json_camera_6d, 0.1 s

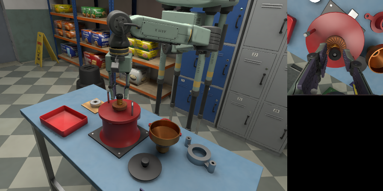R -89 -9 673, -5 88 47, 100 7 -3, 33. Camera 512, 5 -88 -47
{"arm": {"position": [-0.089, -0.009, 0.673], "rotation": [0.056, -0.470, 0.881, 0.997, 0.071, -0.025], "gripper": 0.033}}

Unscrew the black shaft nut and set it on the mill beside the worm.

{"arm": {"position": [-0.090, -0.009, 0.673], "rotation": [0.562, -0.369, 0.741, 0.826, 0.302, -0.476], "gripper": 0.033}}
